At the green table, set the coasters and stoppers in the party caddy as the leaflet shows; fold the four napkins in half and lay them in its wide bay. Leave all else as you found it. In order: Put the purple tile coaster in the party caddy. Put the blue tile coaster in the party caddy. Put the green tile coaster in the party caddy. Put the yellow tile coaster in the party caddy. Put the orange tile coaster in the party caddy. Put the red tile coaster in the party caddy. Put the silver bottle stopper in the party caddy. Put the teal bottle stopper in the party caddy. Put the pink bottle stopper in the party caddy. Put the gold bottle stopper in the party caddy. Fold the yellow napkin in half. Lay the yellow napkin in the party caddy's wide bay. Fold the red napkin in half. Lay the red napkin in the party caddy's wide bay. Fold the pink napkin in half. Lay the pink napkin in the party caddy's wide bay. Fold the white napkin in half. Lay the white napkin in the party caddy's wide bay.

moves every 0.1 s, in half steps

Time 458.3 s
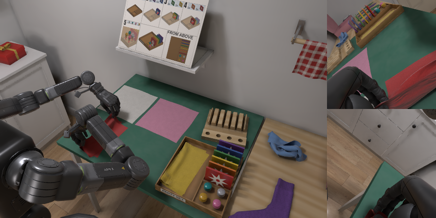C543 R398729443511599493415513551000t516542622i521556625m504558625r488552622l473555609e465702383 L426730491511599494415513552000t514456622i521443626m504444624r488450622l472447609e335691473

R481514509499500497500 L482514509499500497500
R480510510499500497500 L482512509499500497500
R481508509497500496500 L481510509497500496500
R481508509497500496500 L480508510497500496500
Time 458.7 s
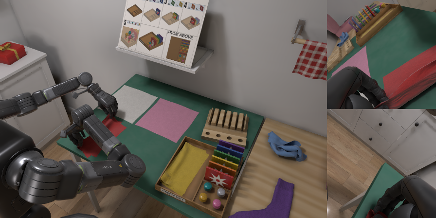C543 R394732446513599492415516551000t516542622i521556625m504558625r488552622l473555609e461703387 L422732493513599492416515551000t514456622i521443626m504444624r488450622l472447609e332693473

R482508509497500496500 L480508510497500496500
R480508510500500496500 L481508511498500495500
R481508509500500496500 L482508509
R483506508497500496500 L483508508497500496500
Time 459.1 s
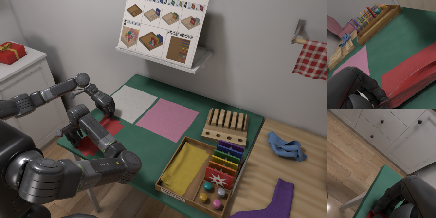C543 R390734448516598490416519551000t516542622i521556625m504558625r488552622l473555609e458703391 L419734495516598491416518551000t514456622i521443626m504444624r488450622l472447609e329694473

R486504507497500496500 L486506507497500496500
R489502506 L489504506
R492502503 L492500503
hold
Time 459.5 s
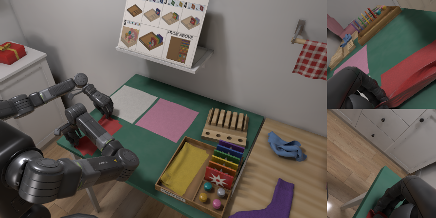C543 R388735449518598489416521551000t516542622i521556625m504558625r488552622l473555609e455703393 L416736497518598490416520551000t514456622i521443626m504444624r488450622l472447609e327695472

hold
L501498498
hold
Lt503487495i500512496
Lt502491496i500510496m501503499
Lt502492497i499509497m501502499
L499496497501500503500t501496499i499506498m500501500r500497500l500498500
L498496499503500504500t500503500i499501499m500498500r500494500l500494500
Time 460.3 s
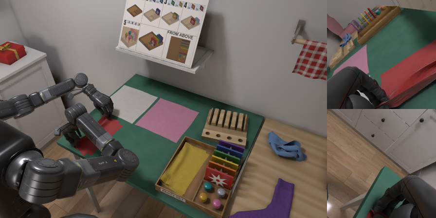C543 R388735449517598489416520551000t516542622i521556625m504558625r488552622l473555609e455703393 L416736497517598490416520551000t515457623i521444626m504444624r488449622l472447609e327695472

L498496499503500504500t500512502i500494500m500493501r500488500l500489500
L498496499503500504500t500508502i500497500m500497501r500494500l500494500
L498494499502500505500t500511501i500492500m500494500r500492500l500493500
L498494499502500505500t500504500i500498500m500498500r500497500l500497500
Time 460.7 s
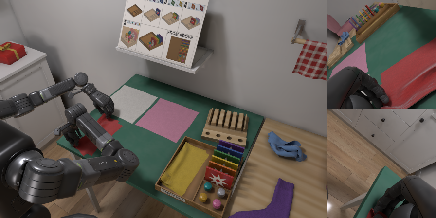C543 R388735449517598489416520551000t516542622i521556625m504558625r488552622l473555609e455703393 L416735497514599492416516551012t515467624i521439625m504439625r488439622l472438609e327694473

L499494497504500506500t500507500i500493500m500493500r500492500l500492500
L499494497506500507500t500502500i500498500m500498500r500498500l500497500
L497492496507500510500t500506500i500493500m500494500r500494500l500493500
L497490496507500510500t500502500i500498500m500498500r500498500l500498500
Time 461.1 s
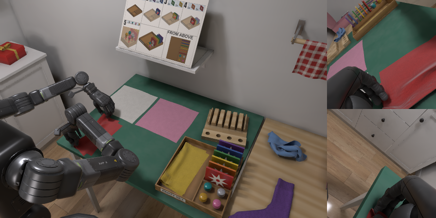C543 R388735449517598489416520551000t516542622i521556625m504558625r488552622l473555609e455703393 L415734497509599495415510552023t515472624i521434625m504434625r488433622l472431610e328693474

L500488496507500512500t500507500i500493500m500493500r500493500l501493500
L498488495509500513500t500502500i500498500m500498500r500498500l501498500
L501488494509500513500t500507500i500494500m500493500r500493500l500494500
L499492493507500512500t500502500i500498500m500498500r500498500l500499500
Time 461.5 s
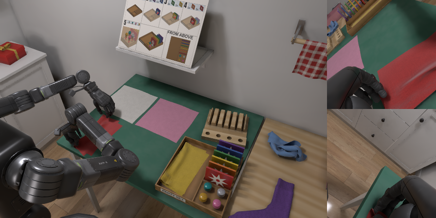C543 R388735449517598489416520551000t516542622i521556625m504558625r488552622l473555609e455703393 L415732497500600501415499552034t515477624i521428625m504428625r487428622l473426610e329690475

L500496491506500511500t500507500i500493500m500493500r500493500l500494500
L500498491506500511500t501502500i500498500m500499500r500499500l500498500
L502500490507500510500t501507500i500494500m500494500r500494500l500493500
L502502490507500510500t500502500i500499500m500499500r500498500l500498499
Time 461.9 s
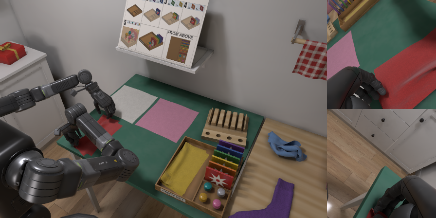C543 R388735449517598489416520551000t516542622i521556625m504558625r488552622l473555609e455703393 L414732496492600505415490552044t515483624i521423626m504423625r487423622l472421610e331688476

L502502492506500507500t500507500i500493500m500493500r500493500l500494499e505490503
L501500494t500506500m500494500r500494500l500495500
L499498497502500501500i500495500l501497500
Ll500498500
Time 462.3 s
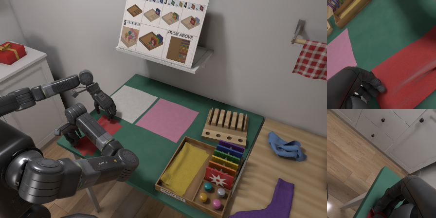C543 R388735449517598489416520551000t516542622i521556625m504558625r488552622l473555609e455703393 L414733495488599507415486551058t515490624i521417626m504416625r487415622l472414609e331687476

hold
hold
L498498499
L495500502
L490502507
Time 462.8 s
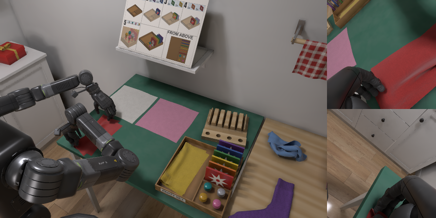C543 R388735449517598489416520551000t516542622i521556625m504558625r488552622l473555609e455703393 L414733495488599508415486551060t515491624i521416626m504416625r487415622l472413609e331687476

L487506509
L487508509
L489508506
L493508501
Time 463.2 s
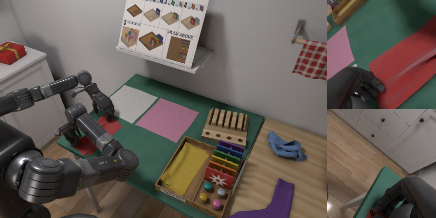C543 R388735449517598489416520551000t516542622i521556625m504558625r488552622l473555609e455703393 L411735497488599508415486551060t515491624i521416626m504416625r487415622l472413609e329688476

L498510499
L501510498
L501506498
hold
L498502499
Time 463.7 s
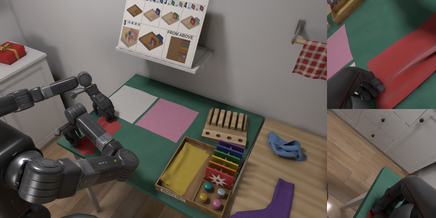C543 R388735449518598489416520551000t516542622i521556625m504558625r488552622l473555609e455703393 L411737497489599507415487551059t515491624i521416626m504416625r487415622l472413609e329689476

L496502500
L493502501i500499500
L493502501
L492502503
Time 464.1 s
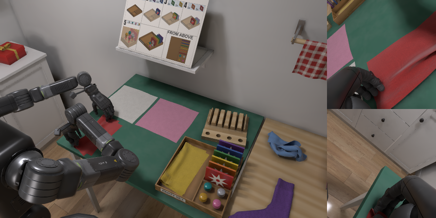C543 R388735449517598489416520551000t516542622i521556625m504558625r488552622l473555609e455703393 L411737498489599507415487551061t515491624i521415625m504415625r487415622l472413609e328689476

L492502503
L492502503
L492502503i500502500
L491502505m500501500
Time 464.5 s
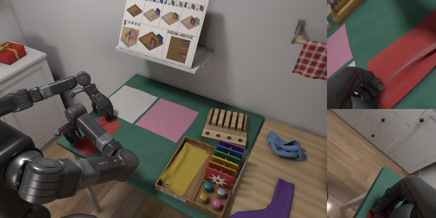C543 R388735449517598489416520551000t516542622i521556625m504558625r488552622l473555609e455703393 L410737499489599507415487552061t515491624i521414625m504415625r487415622l472413609e328689476

L489502504m500502500
L490502502i500502500
L492502503
L492502503
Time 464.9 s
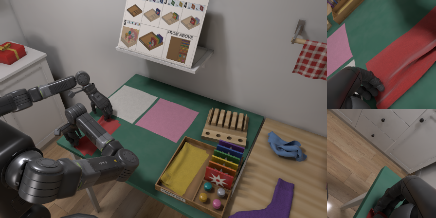C543 R388735449517598489416520551000t516542622i521556625m504558625r488552622l473555609e455703393 L408737499489599507415487552060t515491624i521415625m504416625r487415622l472413609e327689476

L491502505501500503500i500502500m500501501
L491502505
L491502505i500502500
L491502505
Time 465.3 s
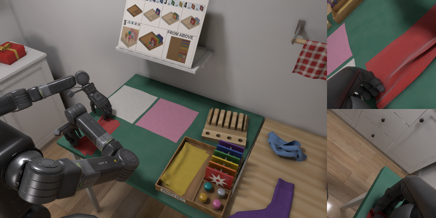C543 R388735449517598489416520551000t516542622i521556625m504558625r488552622l473555609e455703393 L407737500489599507415487552060t515491624i521417625m504415625r487415622l472413609e326688476

L492502503i500499500
L490502502m500502500
L490502502
L492502503
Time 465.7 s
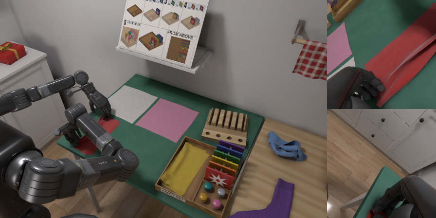C543 R388735449517598489416520551000t516542622i521556625m504558625r488552622l473555609e455703393 L406737501489599507415487552060t515491624i521416625m504415625r487415622l472413609e325688476

L494502504m500502500
L495502502
hold
hold
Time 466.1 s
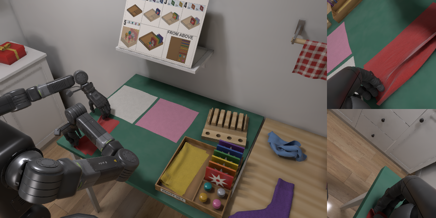C543 R388735449517598489416520551000t516542622i521556625m504558625r488552622l473555609e455703393 L405737501489599507415487552060t515491624i521415625m504416625r487415622l472413609e325688476

L497502501498500499500t500498500i500502500m500502500r500502500l500502500
L496502503497500496500t500495500i500503500r500506500l500506500
L495504502496500494500t500498500i500502500m500502500r500502500l500502500
L495504502495500491500t500497500i500502500r500505500l500505500
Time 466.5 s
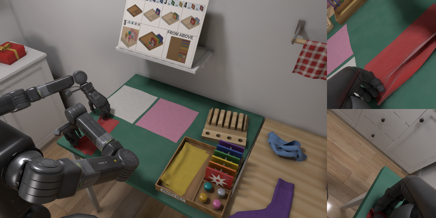C543 R388735449517598489416520551000t516542622i521556625m504558625r488552622l473555609e455703393 L405737502493600505415491552055t515488624i521417625m504417625r487419622l472417609e324689476

L495504502495498491500t500490499i500506500m500503500r500504500
L495504502494498493500t500496500i500505500m500505500
L496504500496500494500t500498500i500505500
L496502500496500494500t500499500i500505500m500505500r500503500l500502500
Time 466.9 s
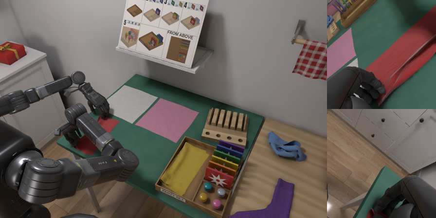C543 R388735449517598489416520551000t516542622i521556625m504558625r488552622l473555609e455703393 L405738502498600501415498552046t515482624i521421625m504421625r487423622l472421609e323691475

L498502499498500495500m500505500
L501502498497500496500i500501500m500500501r500504500l500504500
L504502497t500491499i500504499m500501500r500504500l500504500
L504502495498500499500t500497500i500505500m500504500r500504500l500504500
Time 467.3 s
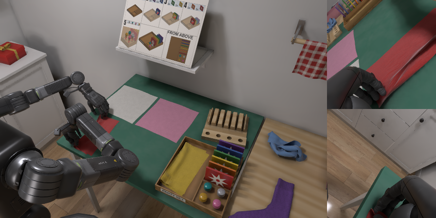C543 R388735449518598489416520551000t516542622i521556625m504558625r488552622l473555609e455703393 L405738502501600499415502552037t515477624i521426625m504425625r487428622l472425609e322691475

L504500495t500498500m500504500
L504500495t500499501i500504501m500504501r500503500l500503500
L504500495500500500500i500504500m500504500
L504502495t500496500m500501500r500504500l500504500
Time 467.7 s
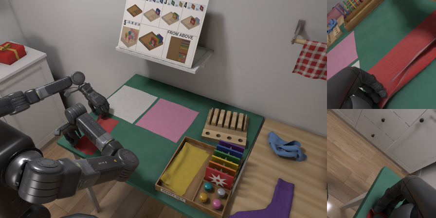C543 R388735449518598489416520551000t516542622i521556625m504558625r488552622l473555609e455703393 L406738501502600499415502552033t515478625i521430626m504430625r487431622l472429609e323692475

L504502495501500498500t501487497i500507498m500503499r500505500l500505500
L505502494t501485496i500507498m500503499
L505502494t501481495i499508498m500505499
L504500495498500499500t501490497r500502500l500502500
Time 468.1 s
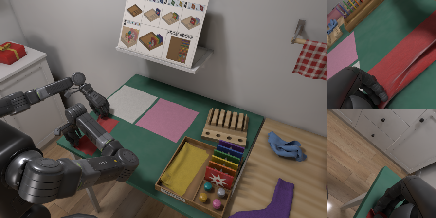C543 R388735449517598489416520551000t516542622i521556625m504558625r488552622l473555609e455703393 L407739501503600499415503552010t516461620i521438623m504434624r488436622l472433609e323692474

L503498495t500492498i500505499m500503500l500502500
L503498495t500493499i500506499m500504500r500503500l500503500
Lt500494499l501503500
Lt500494498i500505499m500504499r500503500l501504500
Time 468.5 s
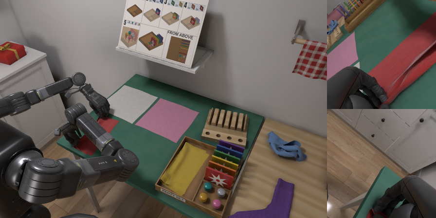C543 R388735449517598489416520551000t516542622i521556625m504558625r488552622l473555609e455703393 L407739500503600498415504552001t517456620i521442623m504438624r488438622l472437609e323692474

Lt500494498i500506499m500504500r500504500l500504500
hold
Lt500496499l500502500
Lt500493498i500508498m500503500r500502500l500502500
Lt501491497m500503499r500502500l500502500
Li499509497m500504499r500502500l500502500
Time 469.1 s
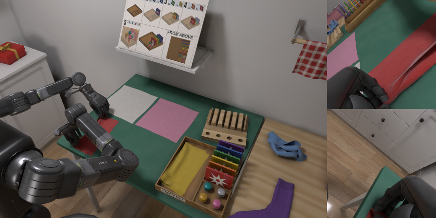C543 R388735449517598489416520551000t516542622i521556625m504558625r488552622l473555609e455703393 L407738500503600498415504552000t517456621i521442625m504442624r488443622l472442609e323692474

L501498498t500490496r500502500l500502500
Li499510497m500503499r500502500
Lm500503499
Lt501489496l500501500
Li500511496m500504499r500501500
Ll500501500
Lt501488495r500501500l500501500
Li499512496r500501500
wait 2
R501496498 L499498497m500504499r500501500l501501500
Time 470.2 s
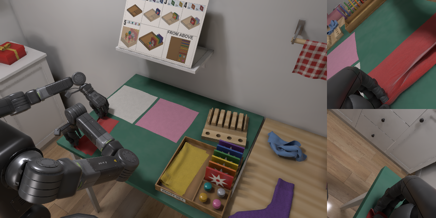C543 R388735449517598489416520551000t516542622i521556625m504558625r488552622l473555609e455703393 L408738500503600498415504552000t517456622i521442625m504444624r488447622l472445609e324692474

R502494496502500501500 L501494498
R504490497503500504500 L504488495500498500500
R504488495504498506500 L507482494t501487495m501504498l500501500
R504486495503498508500 L510478493501498498500i499512496
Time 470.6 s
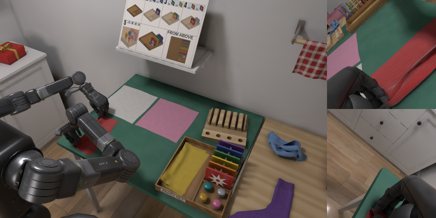C543 R388733449515599491415517550000t516542622i521556625m504558625r488552622l473555609e456703392 L408736500503600498414504551000t517456622i521442625m504444625r488448622l473446609e324692475

R504484495503496508500 L511476492502496501500
R505482494506496507500 L511476492i500513495r500501500
R506480492506498507500 L511474492500498500500t501486494m500504498
R509478491504500506500 L514472489
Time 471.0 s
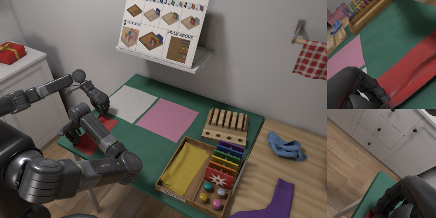C543 R389730448510599495414511549000t516542622i521556625m504558625r488552622l473555609e458703390 L411731499503600498413503549000t517456622i522442626m504444625r488449622l473446609e324690475

R511474492 L519470487500498500500
R513472491501500503500 L523468484
R517470488501500503500 L524466482
R517468488501500503500 L524466482e514484507
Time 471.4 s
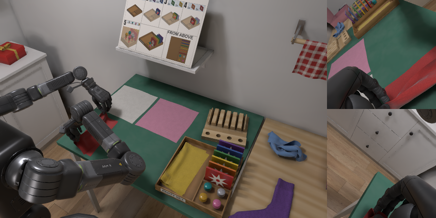C543 R392724447507600496413509549000t516542622i521556625m504558625r488552622l473555609e461702388 L415725496503600498413503549000t517456622i522442626m504444625r488449622l473446609e327689476

R515468487501500503500 L523464484
R515468487501502503500 L523464484
R515468487501502503500 L524466482
R517468488 L524466482
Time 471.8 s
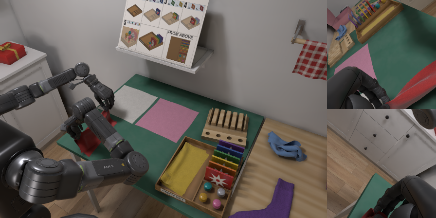C543 R395718444505600496414506550000t516542622i521556625m504558625r488552622l473555609e464700387 L420718493503600498413503549000t517456622i522442626m504444625r488449622l473446609e330685477

R517468488502500501500 L523464484
R514466489502500501500 L519462487
R511462490501500503500 L518462486
R511460490 L516460490
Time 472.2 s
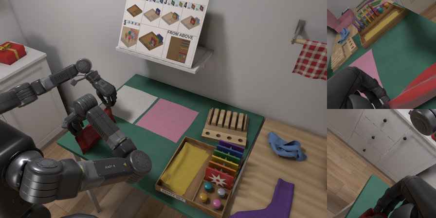C543 R398711442504600497414505550000t516542622i521556625m504558625r488552622l473555609e467697386 L424711490503600498413503549000t517456622i522442626m504444625r488449622l473446609e334682478

R513460491 L513460491
R513460491502500501500 L513460491
R511460490 L514458489
R511458492 L513456491
